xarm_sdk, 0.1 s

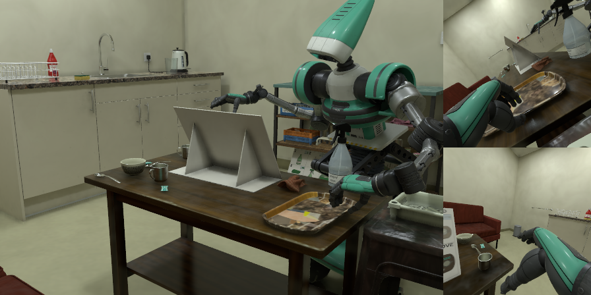R 397 -517 820, 71 13 -69, 61 -61 51, 96, tips 15 -12 123, 21 106 124, 4 106 125, -12 107 122, -28 104 102. L 557 413 671, -1 -45 -89, -26 86 -44, 24, tips 15 -27 124, 21 -66 125, 4 -66 125, -12 -67 122, -27 -69 109. Base. Camera 1430 1181 1092, -50 -84 -22, -86 52 0
right.set_servo_cartesian([397.0, -516.5, 819.8, 143.6, -30.7, 65.8])
right.set_gripper_position(850)
right.move_thumb(15.0, -12.1, 123.1)
right.move_index(21.1, 105.7, 124.2)
right.move_middle(4.0, 106.4, 125.2)
right.move_ring(-12.5, 106.8, 121.6)
right.move_little(-28.1, 104.4, 102.2)
left.set_servo_cartesian([557.5, 412.8, 670.8, -153.9, -7.1, -166.9])
left.set_gripper_position(209)
left.move_thumb(15.1, -27.4, 124.3)
left.move_index(21.2, -65.7, 125.0)
left.move_middle(3.7, -66.1, 125.2)
left.move_ring(-12.4, -67.0, 121.8)
left.move_little(-27.1, -68.9, 109.3)
base.move(0.0, 0.0, 0.0)

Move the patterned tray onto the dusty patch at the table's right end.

right.set_servo_cartesian([397.0, -516.7, 819.4, 143.6, -30.7, 65.8])
right.move_thumb(14.9, -12.0, 123.1)
right.move_index(21.1, 105.6, 124.3)
right.move_middle(3.9, 106.3, 125.3)
right.move_ring(-12.6, 106.7, 121.6)
left.set_servo_cartesian([572.8, 418.3, 673.8, -154.0, -7.1, -165.7])
left.set_gripper_position(214)
left.move_thumb(14.9, -27.4, 124.3)
left.move_index(21.2, -65.8, 124.9)
left.move_middle(3.7, -65.7, 125.2)
left.move_ring(-12.6, -66.6, 121.5)
left.move_little(-27.1, -69.1, 109.3)
